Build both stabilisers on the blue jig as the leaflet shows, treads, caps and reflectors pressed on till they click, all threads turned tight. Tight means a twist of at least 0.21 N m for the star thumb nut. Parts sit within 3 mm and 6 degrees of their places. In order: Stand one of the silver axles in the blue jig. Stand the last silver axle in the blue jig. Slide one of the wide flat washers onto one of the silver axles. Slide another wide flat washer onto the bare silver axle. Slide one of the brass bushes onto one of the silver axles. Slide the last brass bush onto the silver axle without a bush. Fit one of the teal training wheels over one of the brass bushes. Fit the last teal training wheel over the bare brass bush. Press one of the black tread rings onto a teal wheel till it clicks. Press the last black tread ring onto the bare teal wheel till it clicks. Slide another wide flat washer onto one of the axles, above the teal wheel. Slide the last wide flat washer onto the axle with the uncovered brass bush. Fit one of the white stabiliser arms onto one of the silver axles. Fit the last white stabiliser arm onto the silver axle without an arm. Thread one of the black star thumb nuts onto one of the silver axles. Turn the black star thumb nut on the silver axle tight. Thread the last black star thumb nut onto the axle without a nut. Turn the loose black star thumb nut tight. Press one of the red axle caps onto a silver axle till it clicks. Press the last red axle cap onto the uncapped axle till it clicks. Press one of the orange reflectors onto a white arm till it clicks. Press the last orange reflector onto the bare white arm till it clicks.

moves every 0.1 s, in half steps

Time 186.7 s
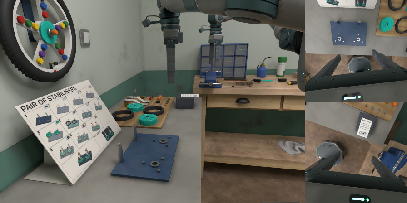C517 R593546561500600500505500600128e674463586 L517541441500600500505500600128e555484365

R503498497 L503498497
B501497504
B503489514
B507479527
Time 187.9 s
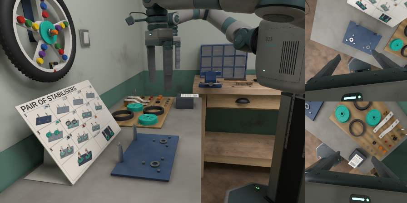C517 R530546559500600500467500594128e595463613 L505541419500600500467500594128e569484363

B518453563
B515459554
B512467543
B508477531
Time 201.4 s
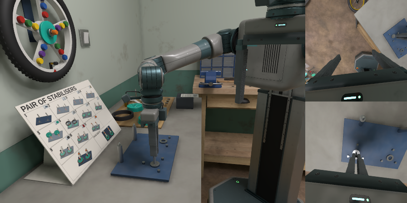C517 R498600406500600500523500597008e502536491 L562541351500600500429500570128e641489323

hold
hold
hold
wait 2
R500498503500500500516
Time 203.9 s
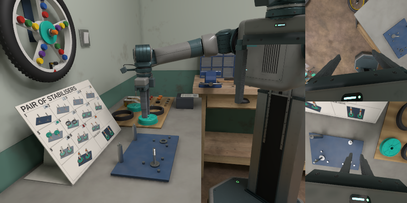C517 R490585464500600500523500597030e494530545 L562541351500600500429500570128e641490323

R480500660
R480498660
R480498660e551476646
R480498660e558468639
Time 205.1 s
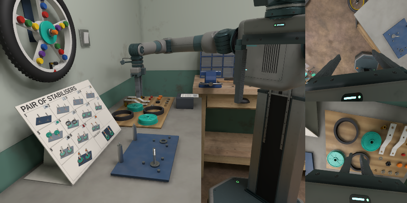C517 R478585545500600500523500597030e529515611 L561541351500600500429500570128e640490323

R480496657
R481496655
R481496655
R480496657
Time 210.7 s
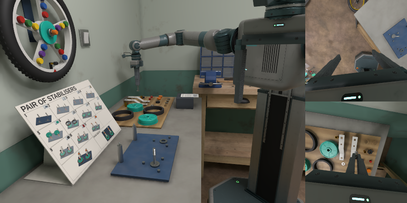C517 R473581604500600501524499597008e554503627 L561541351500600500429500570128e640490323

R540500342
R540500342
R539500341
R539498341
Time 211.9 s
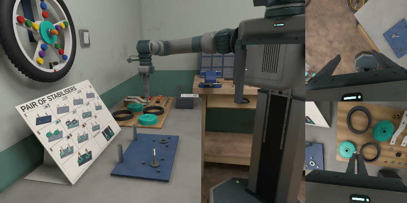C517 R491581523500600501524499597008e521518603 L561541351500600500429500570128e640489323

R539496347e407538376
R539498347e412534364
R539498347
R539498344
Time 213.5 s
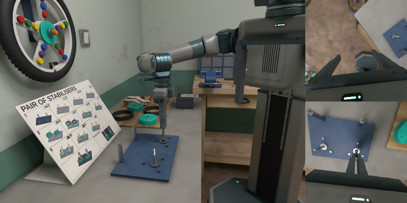C517 R509594447500600500523500597008e494533530 L562541351500600500429500570128e640489323

R500520503
hold
hold
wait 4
R502500504
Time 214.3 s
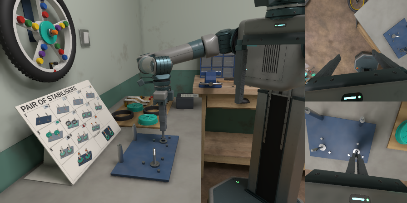C517 R509596447500600500523500597008e494534531 L562541351500600500429500570128e640489323

hold
hold
R500498503
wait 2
R501500501
R501506501
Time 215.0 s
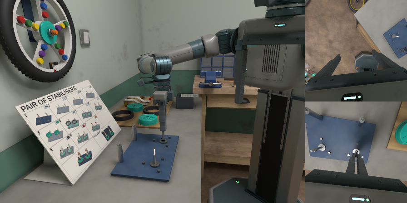C517 R509596448500600500523500597008e494534531 L562541351500600500429500570128e640489323

R501510501
R501512501
R501512501
R501510501
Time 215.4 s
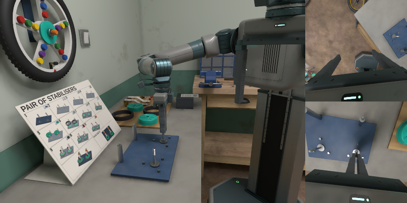C517 R509598447500600500523500597008e494536531 L562541351500600500429500570128e640489323

R501510501
R501510501
R501510501
hold
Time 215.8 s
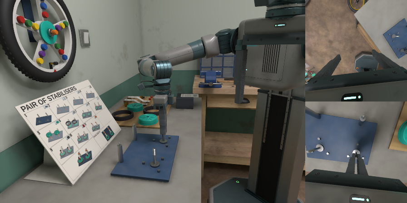C517 R509600447500600500523500597008e495537531 L562541351500600500429500570128e640489323

R501498501
hold
hold
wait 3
R500498503500500500516
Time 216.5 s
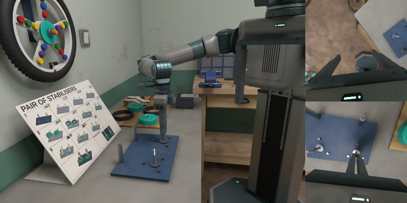C517 R509600447500600500523500597008e495537531 L562541351500600500429500570128e640489323

hold
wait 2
R501498501
hold
R501490501
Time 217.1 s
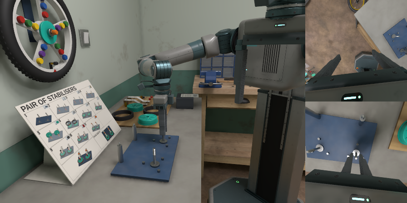C517 R509600447500600500523500597024e495537531 L562541351500600500429500570128e640489323

R501468501
R501444514
R497428545
R494430584
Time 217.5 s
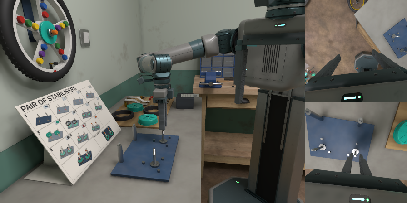C517 R508593450500600500523500597024e494533533 L562541350500600500429500570128e640489323

R490450621
R489474644500500500514
R488492656
R488500659e542476662
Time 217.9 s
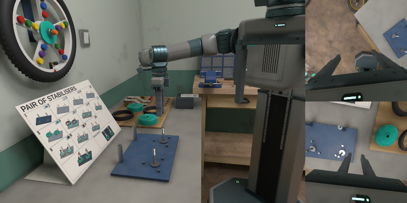C517 R506586472499600500523500597038e496529556 L562541351500600500429500570128e641489323

R488502659e555476660
R490502658e566472660
R490502658
R490502658
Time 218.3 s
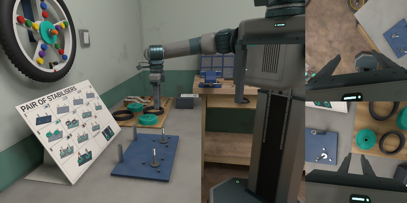C517 R504587499500600500523500597038e507524584 L562541351500600500429500570128e640489323

R488502656
R488502656
R487502658
R490500658
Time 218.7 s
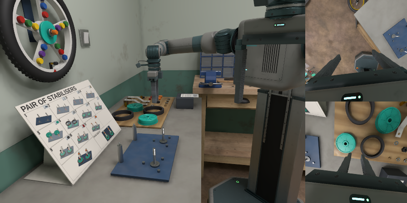C517 R502588526500600500523500597038e525517608 L561541351500600500429500570128e640490323

R490500658
R488500656
R488502656
R488506654e603456556
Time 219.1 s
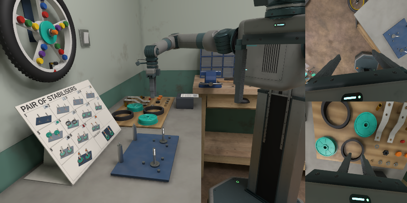C517 R499588553500600500523500597038e546507623 L562541351500600500429500570128e640490323

R489516649e591464542
R491528632e572472530
R494542599e543482518
R496548564e516494506
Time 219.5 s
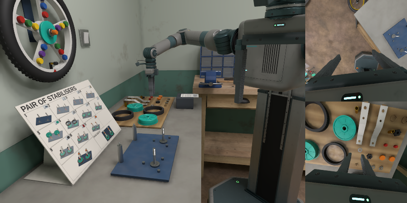C517 R498592574500600500523500597038e560502629 L562541351500600500429500570128e640490323

R499542531
R501530511
hold
R503504500
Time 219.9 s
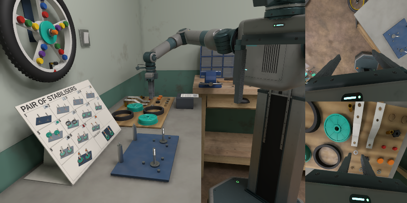C517 R497599580500600500523500597038e560502629 L561541351500600500429500570128e640490323

hold
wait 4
R503496497
hold
hold
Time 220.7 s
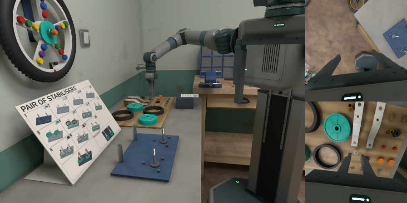C517 R497599580500600500523500597038e560502629 L561541351500600500429500570128e640490323

hold
R501520499500500500497
R501542499
R501560499500500500497
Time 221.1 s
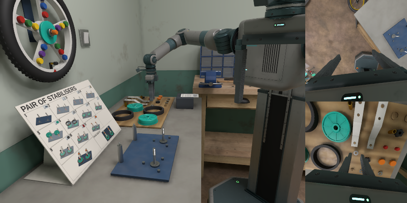C517 R497604579500600500523500597032e558502629 L561541351500600500429500570128e640490323

R500560497
R501548499
R501530499
R503514500
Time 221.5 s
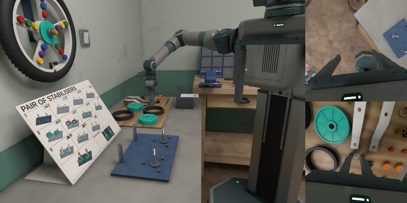C517 R497611579500600500523500597032e555504627 L561541351500600500429500570128e640490323

R503504500
hold
R503502500500500500497
hold
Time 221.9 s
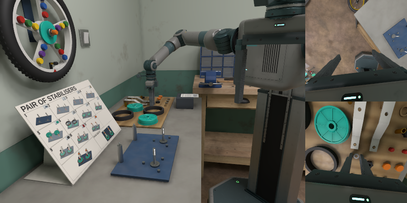C517 R497612579500600500524500597029e555504627 L562541351500600500429500570128e640490323

R503502500500500500497
hold
R503502500500500500497
hold
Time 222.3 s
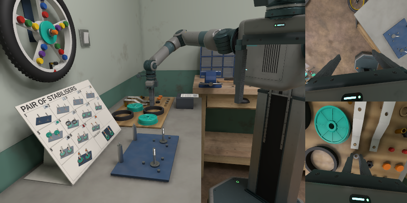C517 R497612579500600500524500597023e555504627 L562541351500600500429500570128e640490323

R501502501500500500497
hold
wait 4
R503478500500500500496
R503450500
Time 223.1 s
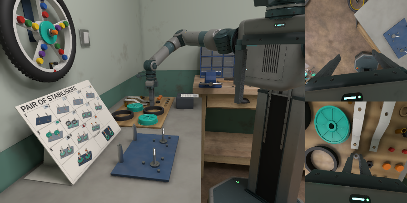C517 R497612579500600500524500597022e555504627 L562541351500600500429500570128e640490323

R501408493
R503382479e526490510
R505384440e496508499
R504404401
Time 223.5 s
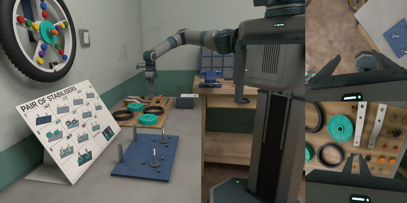C517 R497595576500600500524500597022e559502629 L562541351500600500429500570128e640490323

R502438367
R502466351
R505482343
R505488340
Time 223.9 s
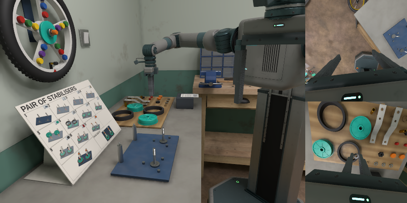C517 R497587552500600501524499597022e544508622 L561541351500600500429500570128e640489323

R505492340
R505494340
R505494340
R505494340
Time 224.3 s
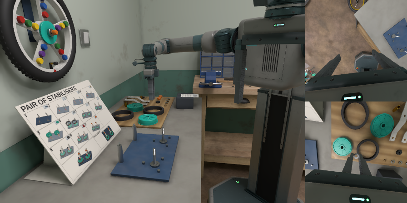C517 R497586525500600500524500597022e523517605 L561541351500600499429500570128e640489323

R506492341
R505492343
R505492343e413532351
R505494343e423522344
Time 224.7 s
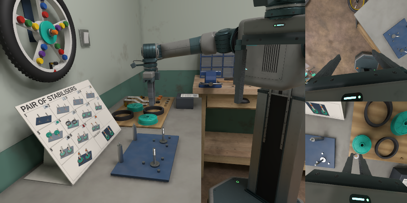C517 R498585497500600500524500597022e506524581 L561541351500600500429500570128e640489323

R505494340
R505492340
R505492343
R505494343
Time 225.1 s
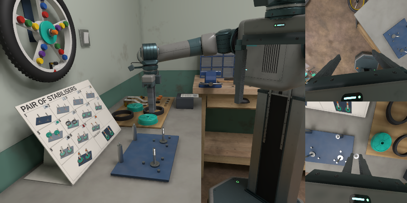C517 R498584470501600501524499597022e495527554 L561541351500600500429500570128e640489323

R505494343
R503492341
R505492343e499494340
R504494344e508490345
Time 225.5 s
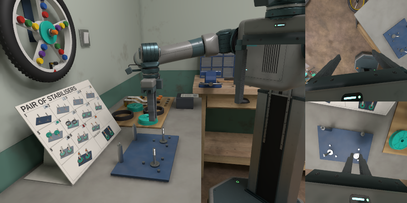C517 R498583442501600501524499597022e493528526 L562541351500600500429500570128e640489323

R504498344e518490346
R502504346e528494350
R503518362
R501534385
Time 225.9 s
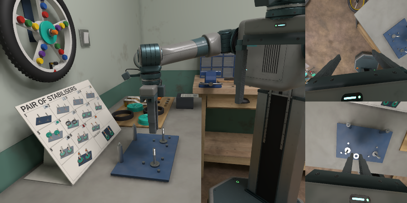C517 R499584416501600501524499597022e497526500 L562541350500600500429500570128e640489323

R501542428
R498542463
R498530490
hold
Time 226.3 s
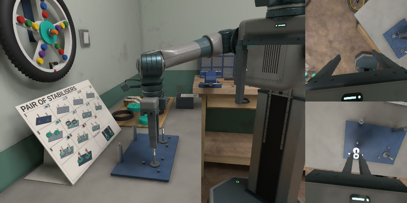C517 R499590406500600501524499597022e500529491 L562541350500600500429500570128e640489323

R500504503
hold
hold
hold
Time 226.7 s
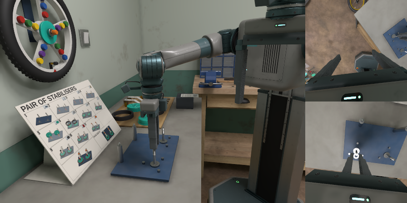C517 R499592406500600500524500597022e500530491 L562541350500600500429500570128e641489323

hold
R499498507
hold
hold
hold
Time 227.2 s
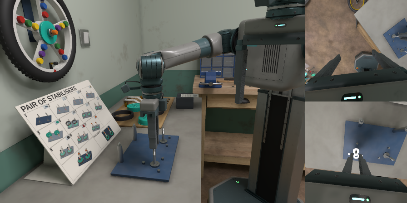C517 R499592406500600500524500597022e500530492 L562541351500600500429500570128e641489323

hold
R501500501
R501506501
R501510501
R500512503
R500512503
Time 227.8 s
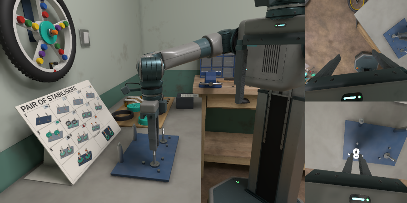C517 R499593406500600500524500597022e501531491 L562541351500600500429500570128e641489323

R500512503
R500512503
R500512503
R500512503
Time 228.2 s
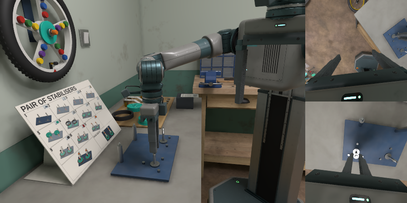C517 R499595406500600500524500597022e501532491 L562541351500600500429500570128e641489323

R500512503
R501510501
R501510501
R501510501
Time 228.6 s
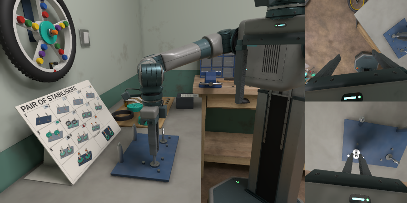C517 R499598406500600500524500597022e501533491 L562541351500600500429500570128e641489323

R502512504
R502512504
R500512503
R500512503
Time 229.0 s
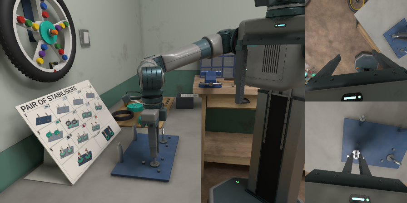C517 R499600406500600500524500597022e501535492 L562541351500600500429500570128e641489323

R500512503
R500512503
R501512501
R501510501
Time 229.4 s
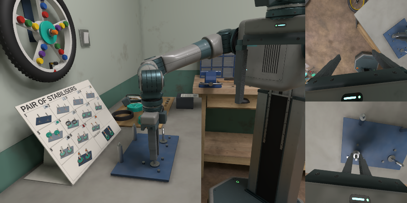C517 R499603406500600500524500597022e502536491 L562541351500600500429500570128e641489323

R503510503
R500510503
R500512503
R500512503
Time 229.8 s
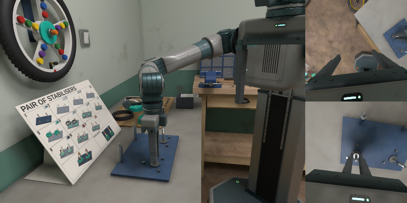C517 R499605406500600500524500597022e502537491 L562541351500600500429500570128e641489323

R503512503
R503512503
R501512501e503502497
R500512503
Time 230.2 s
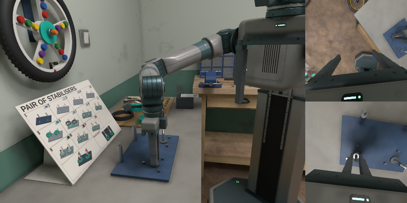C517 R499607406500600500524500597022e502539491 L562541351500600500429500570128e641489323

R500512503
hold
R500504503
hold
hold
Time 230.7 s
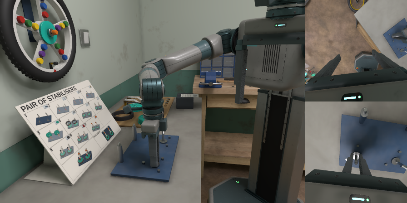C517 R499609406500600500524500597022e502539491 L562541351500600500429500570128e640489323

R500498503
hold
R500496503
R501496501500500500511
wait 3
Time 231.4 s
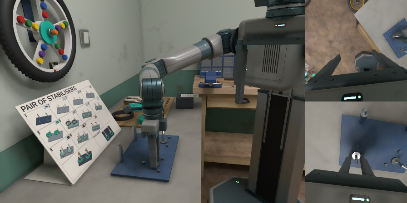C517 R499609406500600500524500597033e503539491 L562541351500600500429500570128e640489323

R500494503
R500474503
R502448504
R502408507
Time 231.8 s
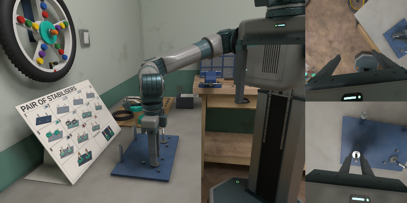C517 R499604406500600500524500597033e502537491 L562541350500600500429500570128e640489323

R501382517
R503390556e471444550
R504418603500498500505
R507454641
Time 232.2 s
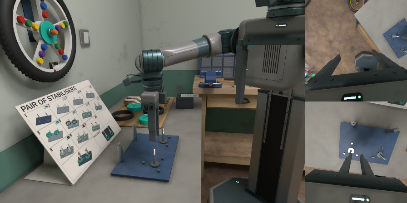C517 R499588414499600500523500597033e497528499 L562541350500600500429500570128e640489323

R508478658
R510492662
R511500664
R511502664e498502652
